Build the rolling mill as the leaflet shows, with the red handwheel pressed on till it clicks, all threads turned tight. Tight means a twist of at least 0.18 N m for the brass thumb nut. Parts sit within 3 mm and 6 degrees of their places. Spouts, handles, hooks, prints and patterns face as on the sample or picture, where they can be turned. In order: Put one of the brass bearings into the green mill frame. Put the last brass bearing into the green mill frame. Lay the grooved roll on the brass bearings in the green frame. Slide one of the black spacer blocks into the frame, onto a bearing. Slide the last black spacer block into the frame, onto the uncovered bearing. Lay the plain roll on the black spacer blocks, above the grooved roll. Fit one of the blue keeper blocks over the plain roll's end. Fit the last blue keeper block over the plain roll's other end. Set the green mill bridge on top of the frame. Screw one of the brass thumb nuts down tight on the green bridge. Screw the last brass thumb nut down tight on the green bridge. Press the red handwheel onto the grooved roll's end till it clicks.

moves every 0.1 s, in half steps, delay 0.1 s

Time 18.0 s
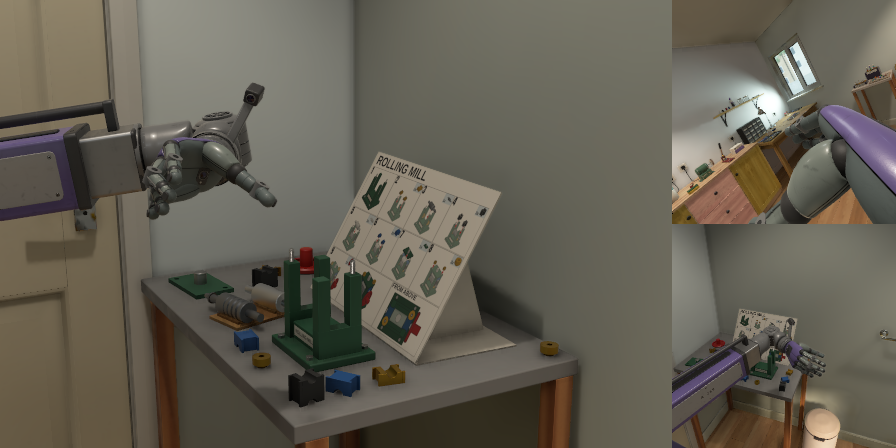C514 R469546481552527419423474442093t515490622i521603619m504605623r487605619l472601598e438546535

hold
R502502504501498502500t500504500i500497501m500496500r500496500l500498501
R504504509502496504500t500507500i500494502m500493500r500493500l500495503
R512514523507492510500t500510500i500491503m500490500r500490500l500493504
R524526540512486517500t500510500i500490503m500489500r500490500l500493503
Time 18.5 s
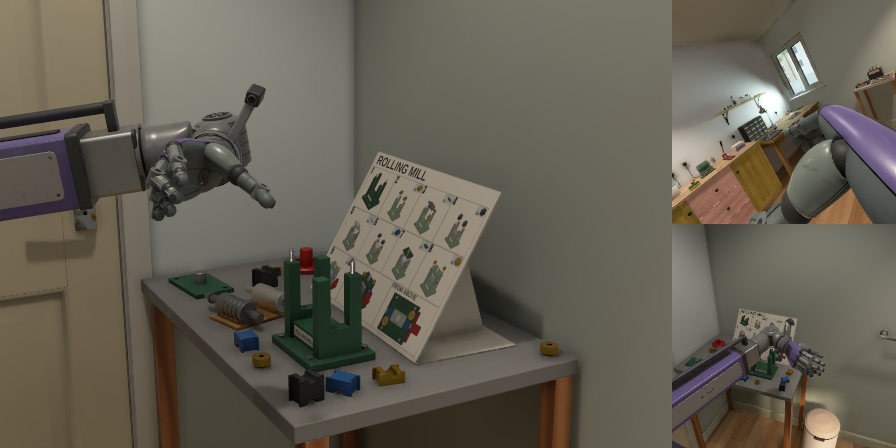C514 R469547482553529420425473440089t515496622i521599620m504600623r488600620l472598600e438546536

R533534556514482522500t500511500i500490502m500489500r500490500l501493503
R536538563516478526500t500511500i500489501m500489500r500490500l501493503
R538540564518476527500t500509500i500489501m500490500r500489500l500494502
R538540564518476527500t500507500i500489500m500489500r500489500l500493502
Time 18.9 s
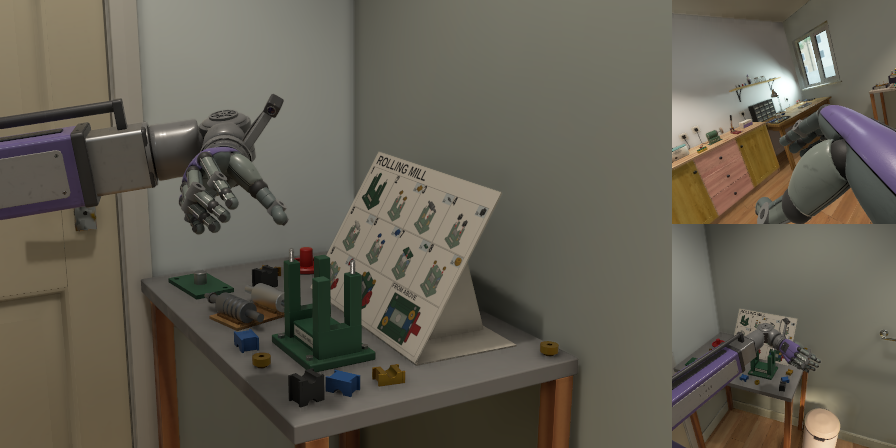C514 R477555495556546432439468428061t515509622i521585623m504586623r488586620l472589604e439547544

R539540566518476527500t500506500i500491500m500495500r500490500l500492502
R538542564518478527500t500506500i500499500m500495500r500496500l500493502
R538542564518478527500t500506500i500498500m500496500r500497500l500493501
R540540563518476527500t500500499i500495499m500498499l500499500
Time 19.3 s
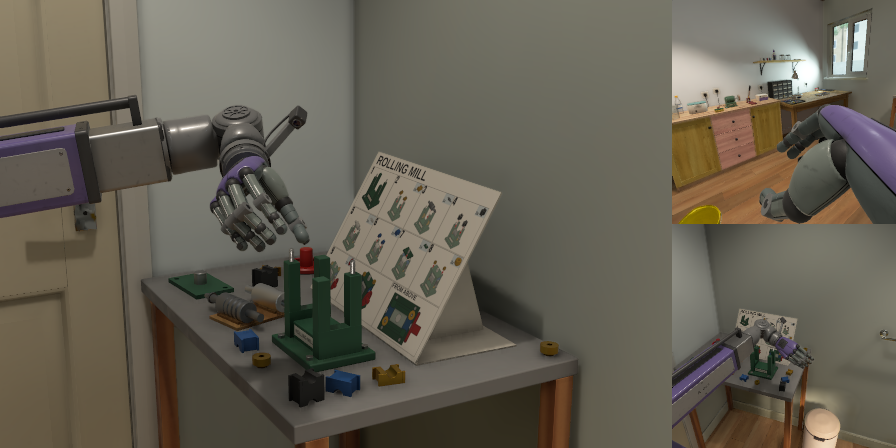C514 R485565509555565448458468415045t515517622i521577623m504577623r488576620l472580607e442546552

R541540565518476527500t501515496i499486498m500494498l500498500
R540540563518476527500t500498500i500499500m500499500
R538542564518476527500t500499501
R540542563517476525500t499496502l501497501
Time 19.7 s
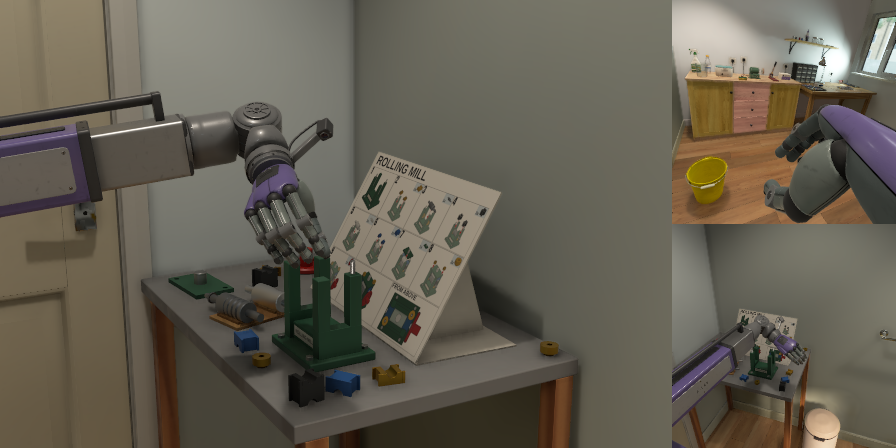C514 R494574524548581466480473406034t515523621i521570623m504573622r488575620l472577607e448546559

R543540564517478525500
R540540563518478527500t500501500i500501500l500499500
R539538560517478525500l500502500
R534534553516480522500
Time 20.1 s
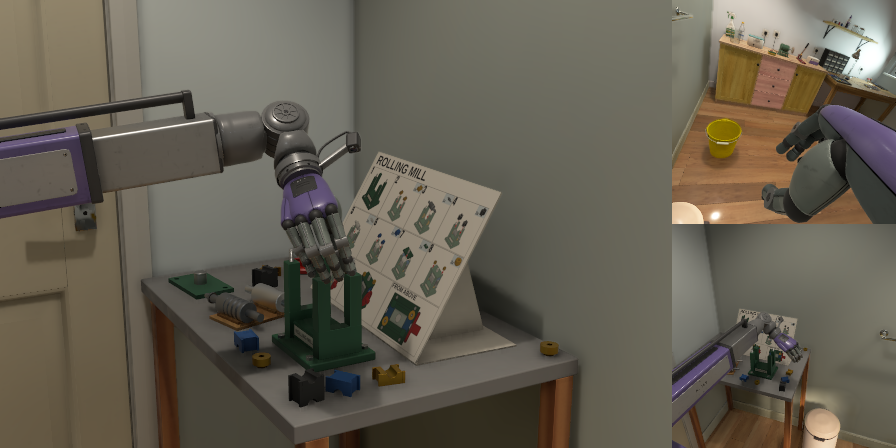C514 R503584539534593484500483401038t515521622i521574623m504574623r488575620l473575608e457546566

R526526539512484517500l500501500
R515516524507490512500
R507506510
R501500502503498501500
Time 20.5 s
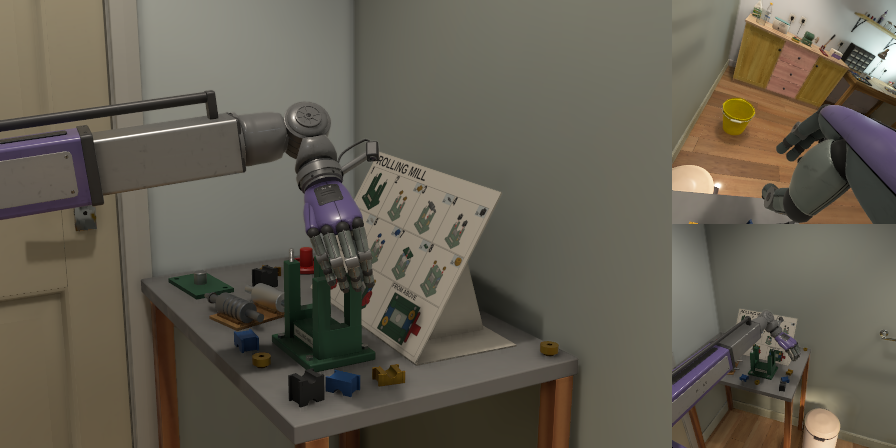C514 R507590547525597493511490401038t515521622i521574623m504574623r488575620l473576607e464547569

hold
hold
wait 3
R498496496
hold
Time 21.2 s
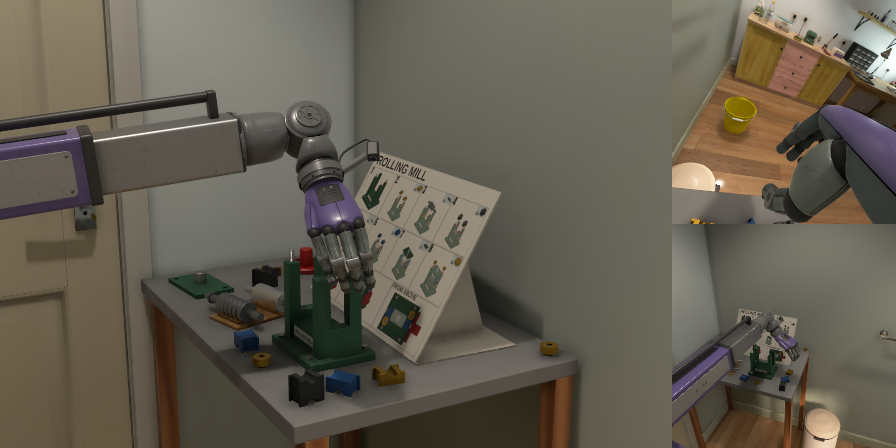C514 R507590547525597494512491401038t515521622i521574623m504574623r488575620l473576607e464547569

hold
hold
R501504502501500502500t500496500i500504500m500504500r500503500l500504499
R504510505502498504500t500493500i500507500m500507500r500507500l500507499
R514524513505494507500t500492500i500508500m500507500r500508500l500507498
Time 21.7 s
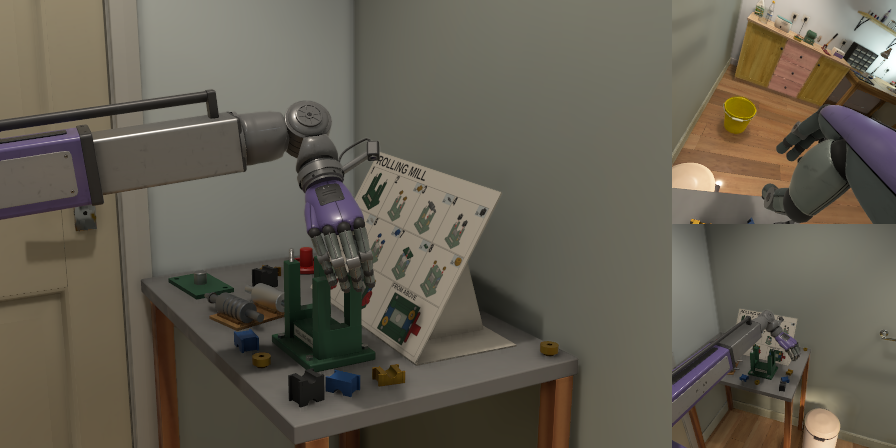C514 R507590547524597494512491401039t515520622i521575623m504575623r488575620l473577607e465547569

R525540522509490511500i500505500m500505500
R536558532512484517500
R541570539513482520500
R538580538513482520500
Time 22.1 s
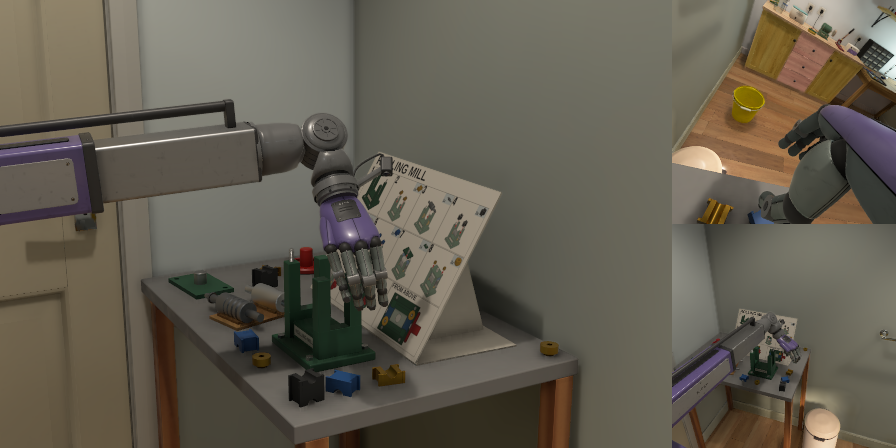C514 R512598552516599501519498402054t515513622i521582623m504582623r488583620l473584606e471552570

R531580532512482519500
R518570521509490511500
R507556510504496505500
R500536504
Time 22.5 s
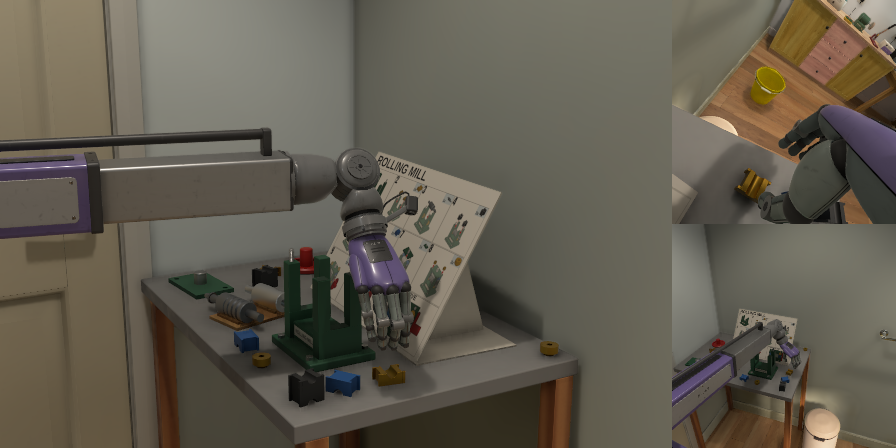C514 R519615560502599510530509405055t515513622i521582623m504583623r488583620l473584606e481563572

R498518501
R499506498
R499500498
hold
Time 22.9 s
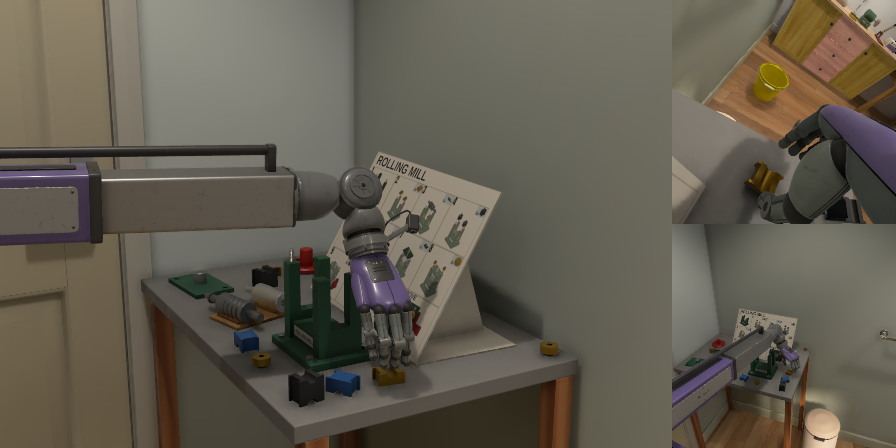C514 R519621560502599511530509405055t515513622i521582623m504583623r488583620l473584606e482568573

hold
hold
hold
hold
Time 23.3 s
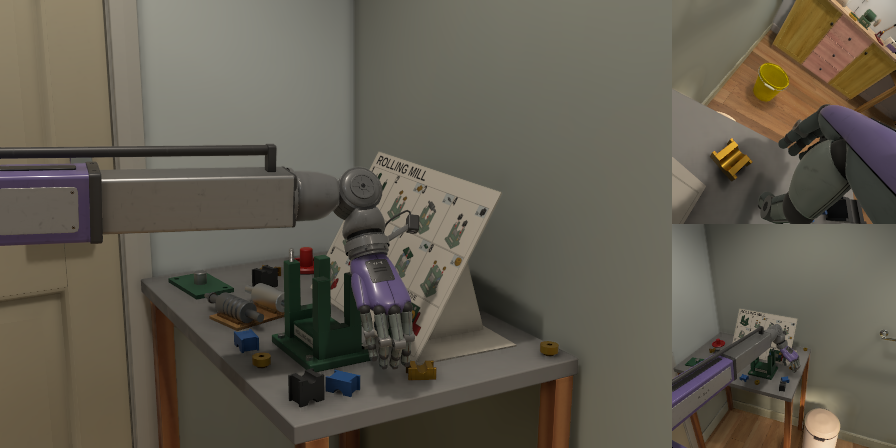C514 R519621560502599511530509405055t515513622i521582623m504583623r488583620l473584606e482568573

R500500500t500504500i500496500m500497500r500497500l500497501
R503504501500502500500t500505500i500495500m500495500r500496500l500496501
R505506502i500495500m500495500r500495500l500495501
R505506502500504500500r500496500
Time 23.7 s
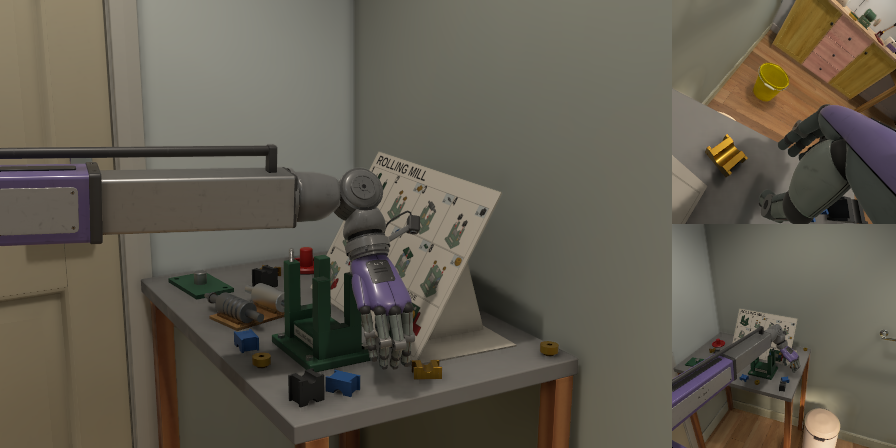C514 R519622561502599511530509405049t515516622i521579623m504580623r488581620l473582606e482568573

R505506502m500498500
R505508502t500501500
R505508502500502500500t500503499i500496500m500498500
R504506500t500499500i500499500m500500501
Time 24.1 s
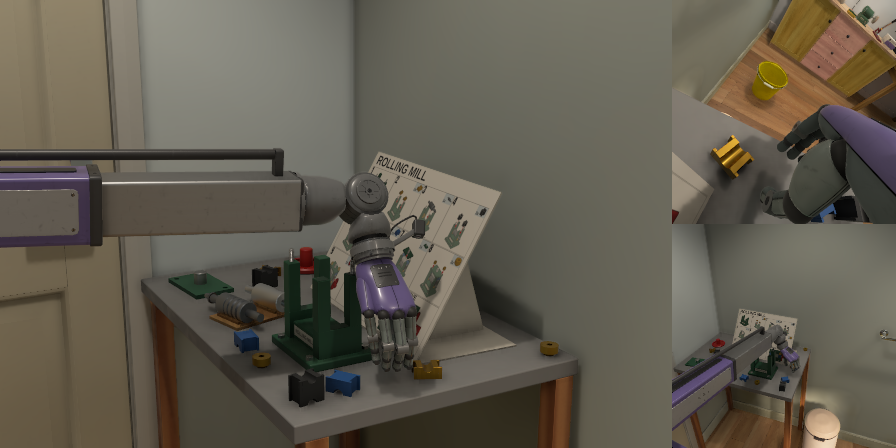C514 R521624561502599510528509404044t515518622i521577623m504577623r488577620l473578607e484570574

R503508501502502499500t500499500i500501500m500501500
R503508501502502499500t500499500i500502500m500501500
R503508501500502500500
R501508502
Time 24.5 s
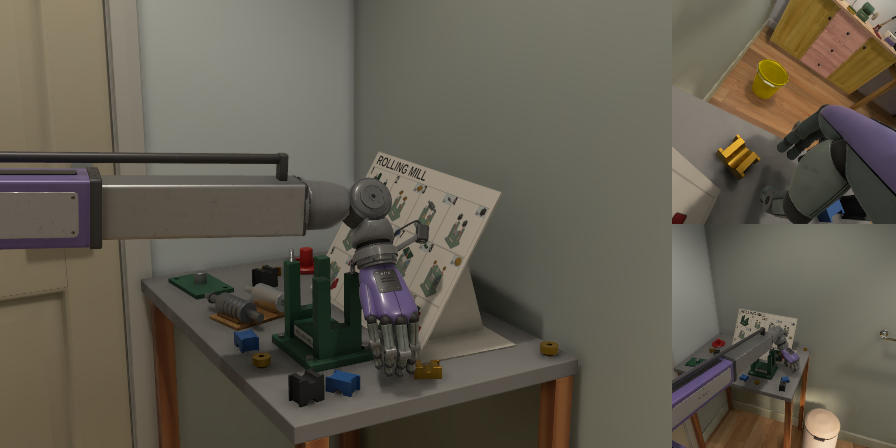C514 R522626562502599511526510404043t515518622i521576623m504577623r488577620l473578607e486571575

R500510500
R500510500
R499508498
R498508501
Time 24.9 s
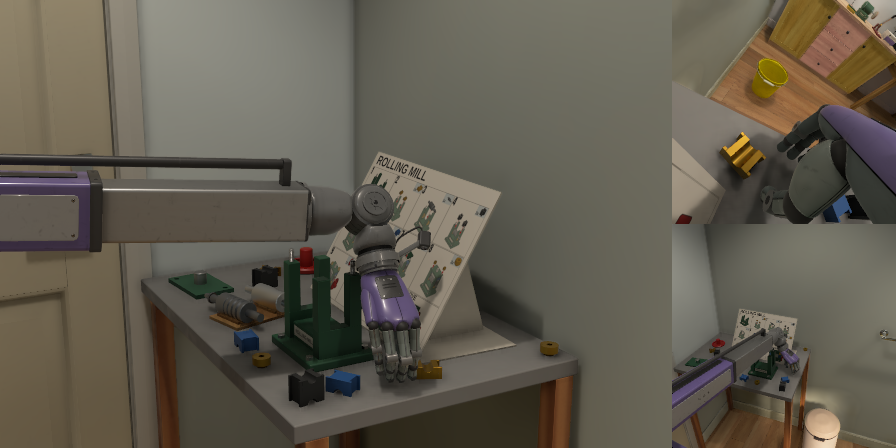C514 R522628562502599511526510404043t515518622i521577623m504577623r488577620l473578607e486574575

R498508501
R498510501
R499510498
R499510498
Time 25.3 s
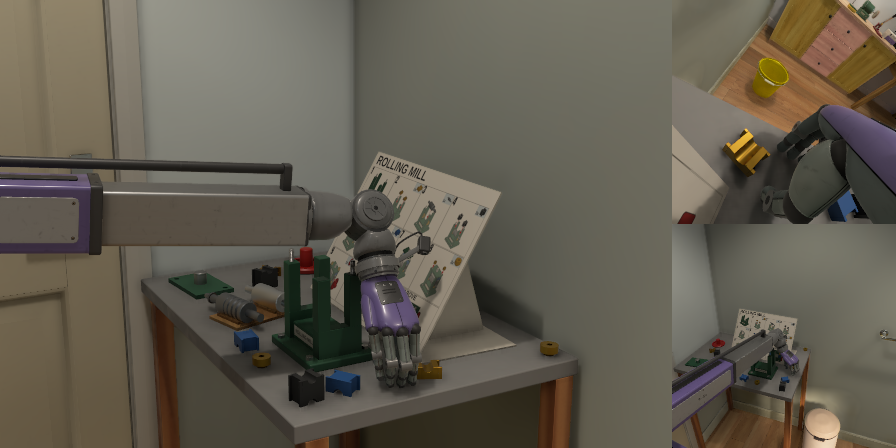C514 R522630563502599511526510404043t515518622i521577623m504577623r488577620l473578607e486576575

R497496499
R498496501
hold
hold
